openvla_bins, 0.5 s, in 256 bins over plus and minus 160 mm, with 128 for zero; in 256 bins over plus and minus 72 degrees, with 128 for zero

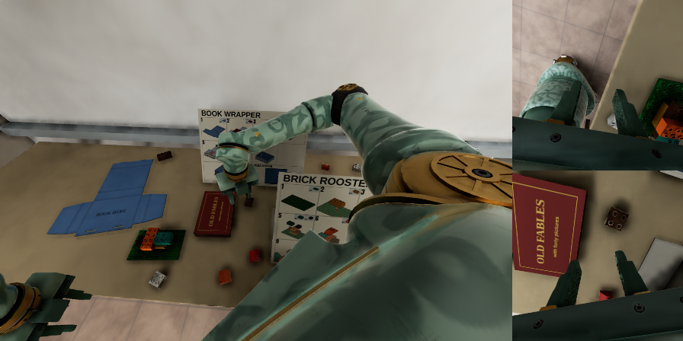R -53 88 562, 0 66 75, 92 -30 26, 45. L -398 311 376, 1 65 76, 0 -76 65, 42. Base. Head -41 49. Camera 593, 0 -66 -75

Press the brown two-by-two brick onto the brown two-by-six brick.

140 121 154 128 92 88 105 97 179 103 127 128 129 98 128 128 128 128 128
